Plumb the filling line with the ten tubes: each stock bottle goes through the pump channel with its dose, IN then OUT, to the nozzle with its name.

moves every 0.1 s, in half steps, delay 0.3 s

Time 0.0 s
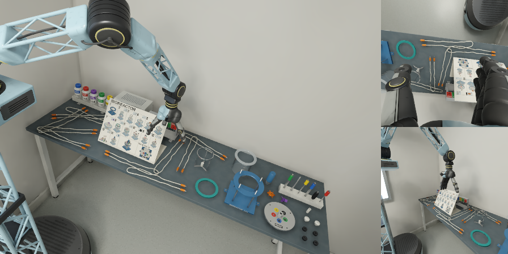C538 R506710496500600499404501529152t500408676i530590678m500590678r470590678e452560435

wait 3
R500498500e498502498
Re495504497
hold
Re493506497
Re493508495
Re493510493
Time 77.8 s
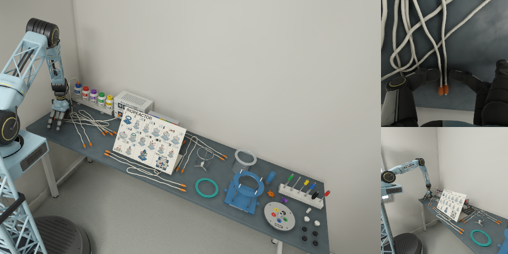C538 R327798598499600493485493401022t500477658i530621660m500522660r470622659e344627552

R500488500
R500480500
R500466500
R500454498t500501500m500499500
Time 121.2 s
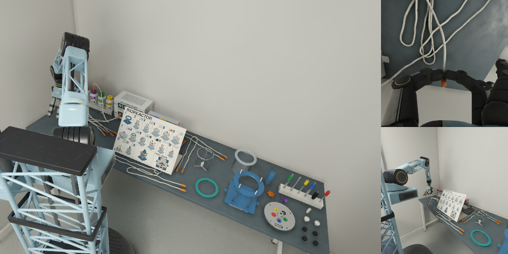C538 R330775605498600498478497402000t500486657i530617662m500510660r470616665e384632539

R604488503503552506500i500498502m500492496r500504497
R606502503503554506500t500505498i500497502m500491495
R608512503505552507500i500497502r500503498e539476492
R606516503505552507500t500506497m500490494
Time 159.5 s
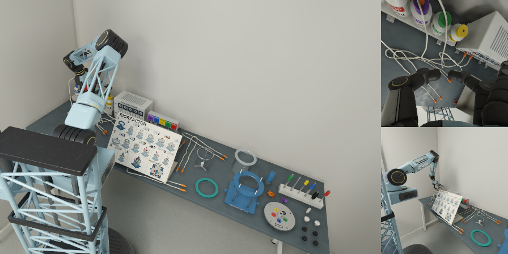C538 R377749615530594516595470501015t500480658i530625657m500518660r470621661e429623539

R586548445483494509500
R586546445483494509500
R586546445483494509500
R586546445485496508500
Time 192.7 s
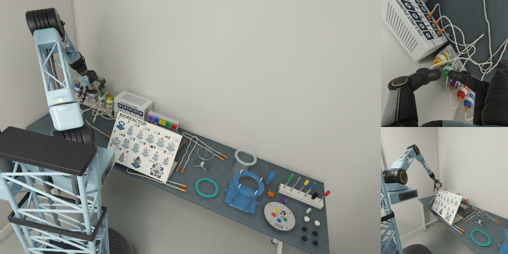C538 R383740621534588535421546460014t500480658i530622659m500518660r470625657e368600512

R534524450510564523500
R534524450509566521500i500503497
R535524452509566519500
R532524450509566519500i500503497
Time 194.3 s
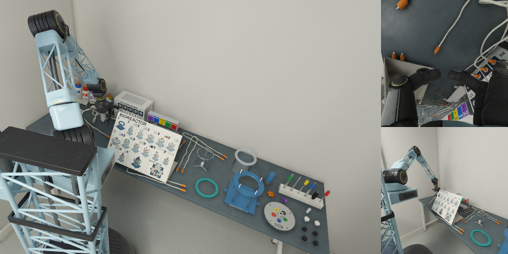C538 R412770576521598504509494599014t500480658i530619662m500518660r470625657e369606517

R505520491500512502500
Ri500503497
R502498500500500500500i500503497
hold
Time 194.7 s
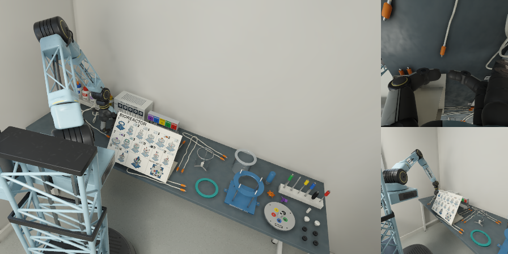C538 R416781570519598500538493592014t500480658i530619662m500518660r470625657e370613523

Ri500505496
R496498503502502502500
R489498508505506505500
R480498513506510511500i500501499
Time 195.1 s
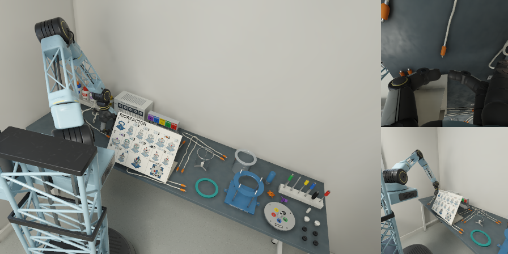C538 R416782570519598499540493592014t500480658i530621661m500518660r470625657e370613524

R470498517507514515500
R467498520509518517500
R470498517509516517500
R480498513506510513500
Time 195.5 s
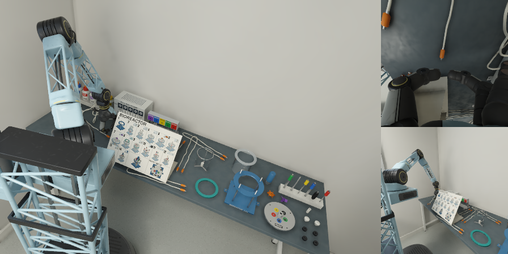C538 R414781571516599501543492590014t500480658i530625657m500518660r470625657e374612524

R491498508
hold
hold
hold
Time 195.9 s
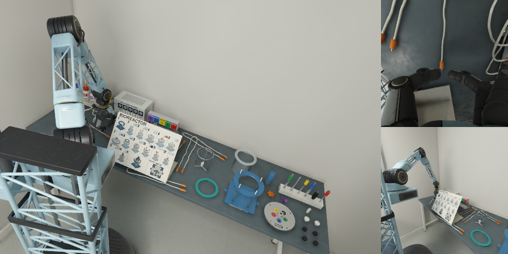C538 R407781575505600506554492584014t500480658i530625657m500518660r470625657e383608526

hold
R500516498500502500500
R500536498
R500550498
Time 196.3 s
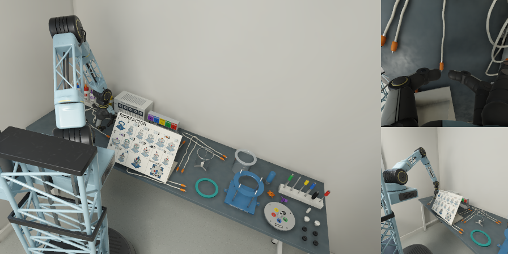C538 R407781576504600506554493584014t500480658i530625657m500518660r470625657e384608526

R498552500500500502500
R500550498
R502542500
R502534500
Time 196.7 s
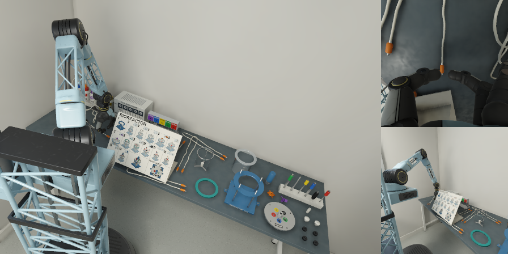C538 R407787576504600506555493583014t500480658i530625657m500518660r470625657e385613529

R498526498t500502500m500499500
R500518498t500505500m500495500
R500510500
R500506500t500505500m500495500
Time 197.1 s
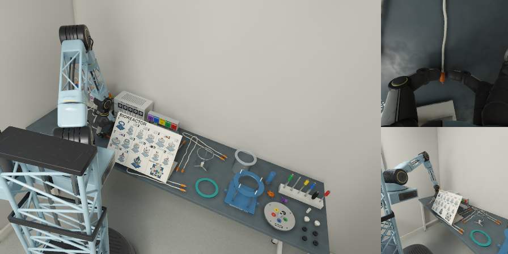C538 R407797576504600506555493583014t500480658i530627655m500518660r470625657e389620535

Rm500495500
Rt500503500m500495500
Rt500503500m500495500
Rt500500499i500497503m500498499r500499501
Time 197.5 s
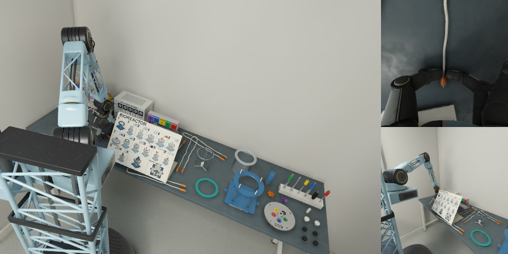C538 R407799575504600507555493583005t500485657i530627655m500513660r470625657e390621536

Rt500503498i500494505m500493496r500496504
R502506500t500506496i500492507m500489493r500493506
Rt500507497i500492507m500488494r500492507
Ri500493506m500489494r500490508
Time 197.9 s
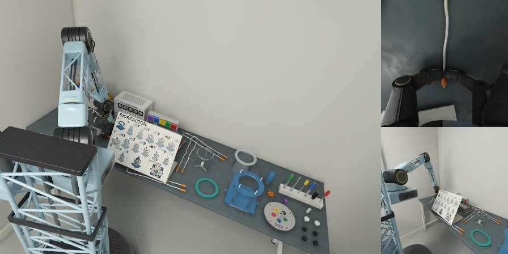C538 R407799575504600507555493583001t500486658i530627655m500510661r470625657e390621536

Ri500493506r500492506
R500500498498500500500t500508496i500493506m500486492r500495504
R500490498t500515491i500492506m500476483r500498501
R500474498500500500500t500521486m500469475r500499500
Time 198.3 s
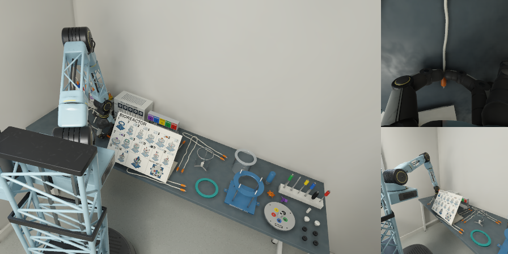C538 R407799575504600507555492583000t500487657i530623658m500509660r470616665e390621536

R500454500i500492506m500468474r500499500
R500446500t500519487i500492506m500470477
R500464500t500517489i500492505m500473481r500504497
R500488500t500515490i500492505m500476483r500506496
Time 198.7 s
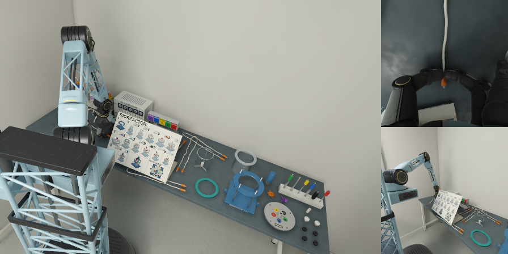C538 R407798575504600507555492583000t500487657i530620661m500508659r470609670e390619534

Rt500513492i500492505m500478486r500508495
Rt500511493m500481488r500509494
Rt500509495i500499501m500485491r500508494
R507488503496492501500t500507496i500503498m500488493r500507495
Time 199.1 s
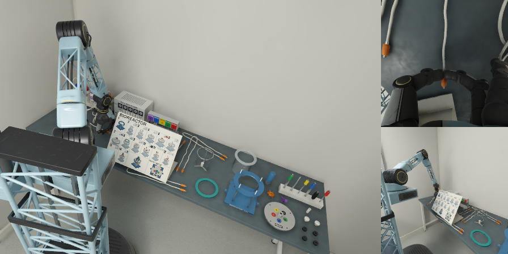C538 R407789575504600507555492583000t500488657i530610668m500508660r470603673e388613531

R516470510492480501500t500505497i500506496m500492495r500507495
R525450514488466502500t500503498i500507495m500495497r500508494e504478485
R531438517486454502500i500508495r500507495e514472484
R538426522485444505500t500504498i500507496m500494497r500505496e534464484
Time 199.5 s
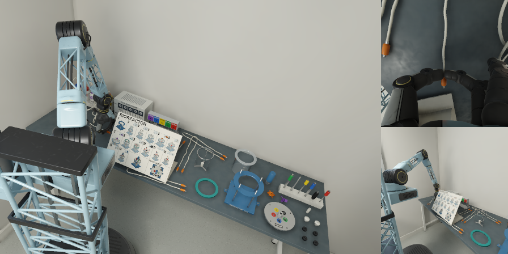C538 R407789576503600506554493584000t500487658i530605671m500508660r470610669e387613530

R545418525485438508500i500505497e554460485
R549416527490434512500t500505497i500501499m500493496e570458485
R549422527494432515500i500503498m500492496
R547448525503432516500t500506497m500491495
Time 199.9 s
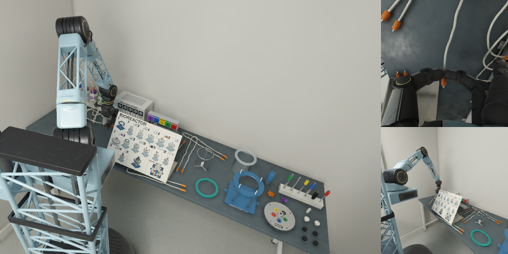C538 R412778578502600499529501596000t500487658i530613666m500509660r470617664e391607527

R544482523510436515500r500499500
R540512520514444514500t500507496i500504497m500490494
R533530517518452513500i500502498m500489494r500499500
R532544513520458513500m500488493r500495503e587522510
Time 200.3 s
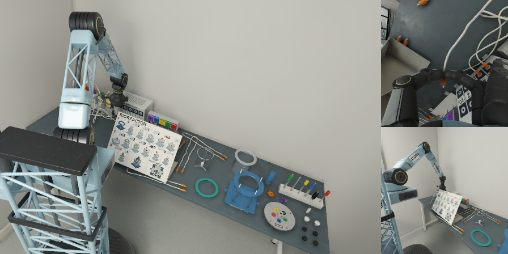C538 R423760584495600493473506596000t500487658i530615665m500509660r470620662e408599524

R530550511522462511500t500508495r500495504e591528510
R526550512526462508500i500497502m500487492e598530506
R528548512528464508500t500509495i500495504m500486492r500497502e604532501
R526548508528466508500t500509494i500494504m500485491r500498502e605538499
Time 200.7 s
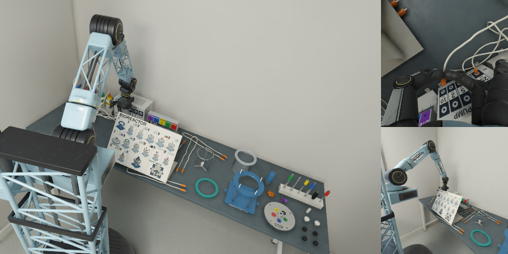C538 R430764588488599500442493581000t500487658i530618663m500509660r470618662e428601525

R524546508527470506500r500498502e608542493
R522544509527472504500t500510494m500484490r500498501e615548487
R522544509527474504500i500498501m500483490r500498501e626556479
R523548515527476504500t500511493m500483489e630572477
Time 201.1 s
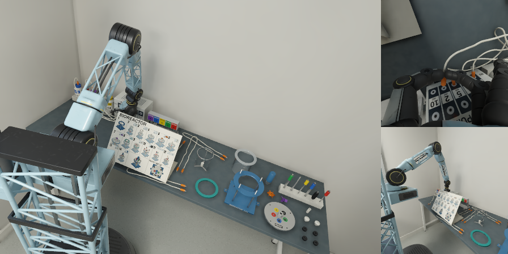C538 R436776591480597514421475556000t500487658i530614666m500509660r470612666e448608526

R523554527527476504500i500498502m500482489r500499501e628588477
R518548536521482503500t500512493m500481488r500498501e595582487
R510536539t500512492i500498502m500481487e545560503
R503522528t500513492i500498501m500480487r500498501e513534508
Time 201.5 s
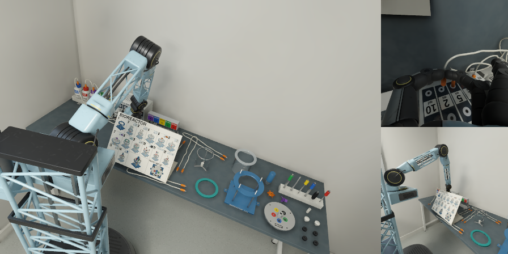C538 R441785594474593527412465533000t500487658i530610667m500509660r470610668e472619523

R498510512502500500500m500479486r500498501e503514506
Ri500497501r500495503
Rt500510494i500494503m500484490r500492505
Rt500508495i500493504m500487492
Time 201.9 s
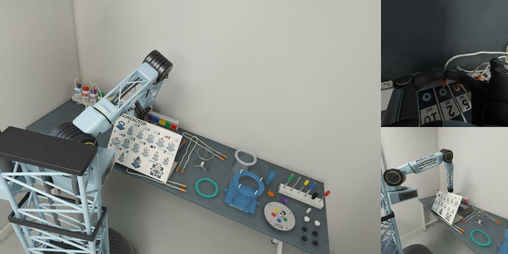C538 R444793601470590533410462522000t500488658i530609669m500509660r470608669e483632523

Rt500506497i500497502m500491495r500498501
Rt500505497i500502499r500503498
R502496500496502501500t500506496
R502490502492504501500i500501499m500489494r500502499
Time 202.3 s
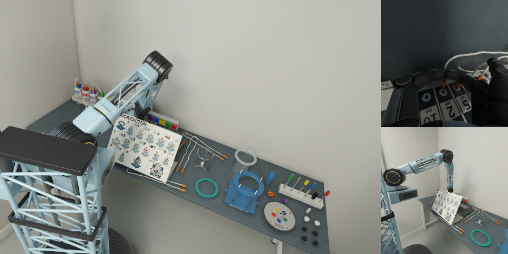C538 R444793602470589534410462522000t500488658i530603672m500509661r470602673e483632523

R503486504490506504500t500507495i500498501r500498501
R503484504490506504500i500495503m500488493r500495503
R505490505i500494503m500489494r500494503
R501498508t500507496i500493503r500494503
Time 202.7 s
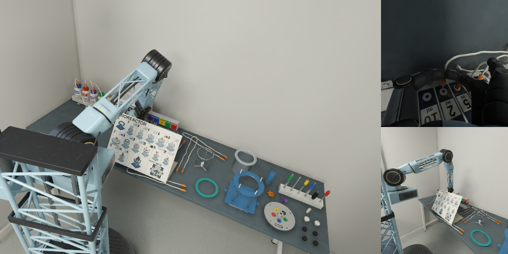C538 R444793601470590532411462525000t500487659i530604671m500509661r470604672e481631524

R500506510498500500500t500506497m500491495r500495502
R500506510i500497502
R502506512
R502504510i500499501r500499501
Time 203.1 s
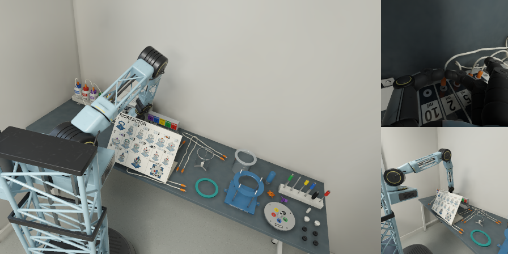C538 R444791603470591529412462529000t500487659i530598675m500509661r470598674e477629525

R501496506504498497500t500505496
R503486504510496496500t500504497i500503498m500493496r500503499
R504480501512494496500i500507496r500507497
R509480503512494496500i500510495r500510495
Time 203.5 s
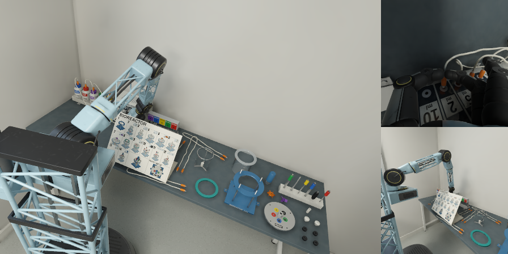C538 R445792605469591528412462529000t500487659i530596676m500509661r470595676e475630527

R505484507i500510495r500509495
R506490509i500508496m500494497r500507495
Ri500506496r500506496
Ri500505497r500506496
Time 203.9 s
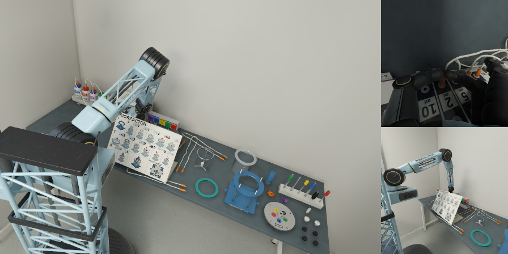C538 R445789605470590532410462523000t500486660i530601673m500509660r470601674e479629524

Ri500504497r500505497
Ri500504497r500504498
R506494511r500503498
R508494515i500503498r500503498
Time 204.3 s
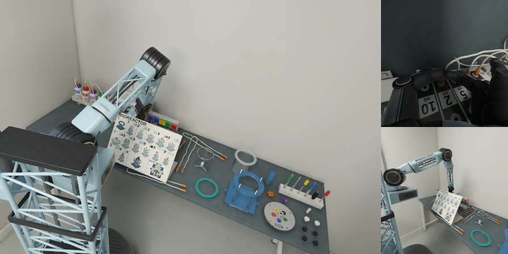C538 R445789605471590533410462523000t500486660i530609669m500508660r470608669e480629523

R513496520i500503498r500503498
R514498524t500506496m500493497
R517498528t500507495m500492496r500501499
R516496524m500489494r500501499
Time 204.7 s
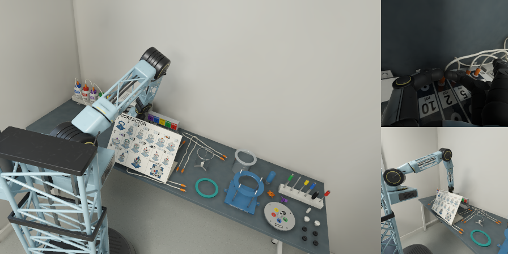C538 R445789605470590533410462523000t500486660i530613666m500508660r470613666e480629523

R511494520
R513490518t500508495i500499501m500486492r500499501
R515486516502500500500
Rt500509494i500498501m500484491r500497502
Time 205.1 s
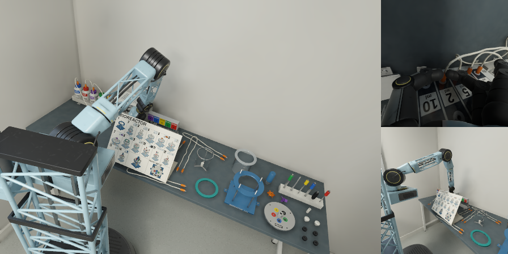C538 R446789607470590533410462523003t500486659i530615664m500512662r470616664e480629524

R510498515t500510494i500498501m500483491r500499500
R508504515m500482490r500499500
Rt500511494i500499501m500481490r500498501
Rt500511493i500499501m500480489
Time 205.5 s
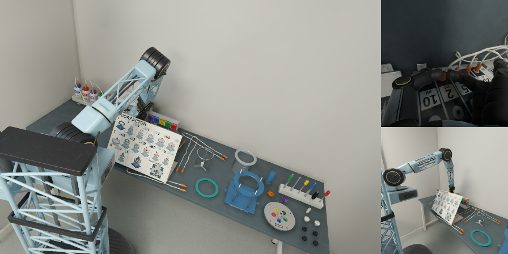C538 R447787607470589533410462522005t500485660i530614665m500514662r470615665e480628523

hold
R508502513t500512493i500498501m500478488r500498502
R505502507
R500500498t500513492i500498501m500477487r500498502
R496500490
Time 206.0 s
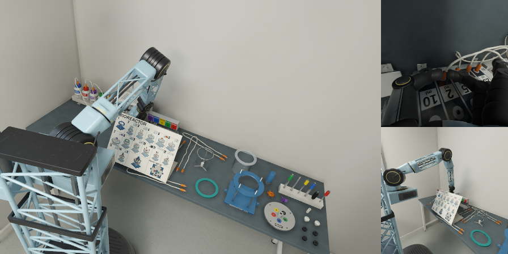C538 R447787607470589533410462522005t500486659i530612667m500514662r470613666e480629523

R493500485t500514491i500498501m500476485
R491498481
R491498481t500515490i500498502m500476484
R496500487t500513492i500498501m500480487
